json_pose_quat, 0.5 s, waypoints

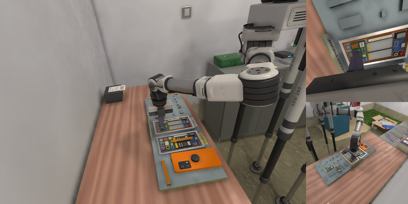R 687 37 34, 0 1 -100, -100 0 0, 0. Base. Camera 750 642 544, -5 -85 -53, -99 12 -11
{"arm": {"position": [0.687, 0.037, 0.034], "rotation": [0.003, -0.708, 0.706, 0.003], "gripper": 0.000}, "base": [0.000, 0.000, 0.000]}

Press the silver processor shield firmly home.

{"arm": {"position": [0.687, 0.036, 0.012]}}
